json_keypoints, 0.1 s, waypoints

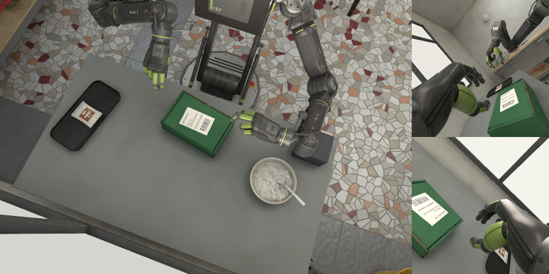R 459 -123 209, 26 4 -97, 96 13 26, 40, tips 15 19 125, 24 74 126, 6 75 126, -10 40 66, -21 39 60. L 511 177 203, 4 -76 -65, 8 65 -76, 40, tips 15 -20 124, 23 -74 126, 6 -75 125, -10 -40 66, -21 -39 59. Base. Camera 893 154 1134, -30 -7 -95, -34 94 4
{"right": {"points": [428.3, -127.7, 325.2, 430.4, -127.3, 201.5, 487.8, -119.3, 217.1], "thumb": [15.4, 19.4, 124.6], "index": [23.7, 74.5, 125.7], "middle": [6.0, 74.5, 125.7], "ring": [-9.9, 40.4, 66.4], "little": [-21.4, 39.1, 59.6]}, "left": {"points": [505.7, 268.0, 280.7, 513.0, 195.9, 180.5, 508.3, 157.2, 225.8], "thumb": [15.0, -19.6, 124.2], "index": [23.5, -74.1, 125.6], "middle": [6.2, -74.6, 125.0], "ring": [-9.7, -40.1, 65.9], "little": [-21.5, -38.9, 59.5]}, "base": [0.0, 0.0, 0.000]}

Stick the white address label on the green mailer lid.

{"right": {"points": [428.8, -129.6, 327.2, 429.6, -129.9, 203.6, 486.9, -122.0, 218.3], "thumb": [15.5, 19.5, 124.6], "index": [23.6, 74.5, 125.7], "ring": [-10.0, 40.0, 66.1], "little": [-20.7, 39.1, 59.9]}, "left": {"points": [505.7, 267.3, 280.8, 513.1, 195.3, 180.5, 508.3, 156.5, 225.9], "thumb": [15.1, -19.5, 124.2], "index": [23.5, -74.2, 125.5], "middle": [6.2, -74.7, 125.0], "ring": [-9.8, -40.0, 65.0], "little": [-21.1, -39.4, 59.1]}, "base": [0.4, -0.7, 0.000]}
